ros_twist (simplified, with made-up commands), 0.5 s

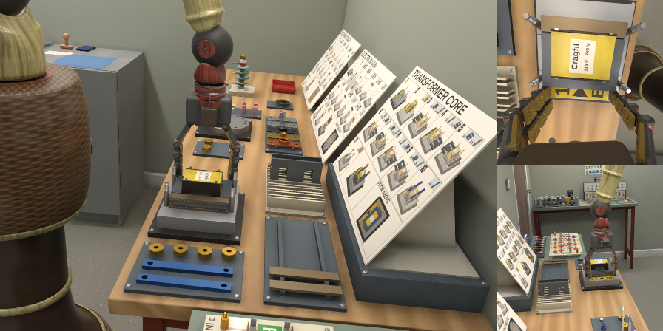R 416 -288 60, 0 0 -100, -95 32 0, 100. Base. Camera 113 -1156 498, 39 83 -41, 92 -39 9

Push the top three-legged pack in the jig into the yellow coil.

twist: {linear: {x: 0.001, y: 0.003, z: 0.033}, angular: {x: 0.00, y: 0.00, z: 0.00}}
gripper: {position: 0.100}
cmd_vel: {linear: {x: 0.000, y: 0.000}, angular: {z: 0.000}}
